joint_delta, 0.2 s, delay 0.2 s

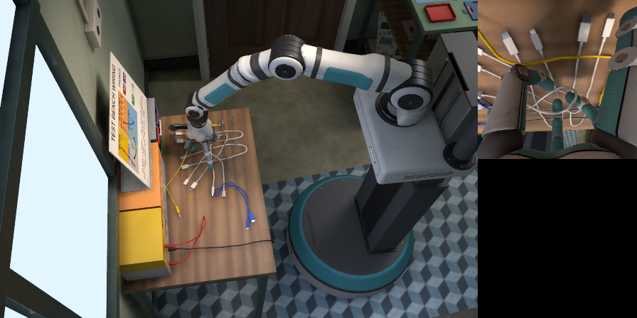R joints 16 76 65 0 39 131, 679 -178 824, 1 0 -100, -84 -55 -1, 28, tips 0 -22 133, 113 -37 129, 13 17 133, -13 18 133, -113 -37 129. Torso joints 849. Base. Camera 628 781 2360, -5 -49 -87, -99 11 0

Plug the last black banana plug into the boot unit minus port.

R476340742500331524531t500484507i499500500m510514508r490514508l500500500 B500500500
